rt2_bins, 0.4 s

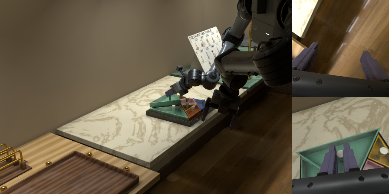R 389 -469 95, 54 -61 -58, -75 -66 0, 17. L 280 133 199, 15 -35 -93, -92 30 -26, 94. Base. Camera 591 1323 770, -4 -93 -36, -100 6 -4

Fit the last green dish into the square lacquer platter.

0 128 128 120 128 128 128 255 128 128 128 128 128 128 0 128 128 128
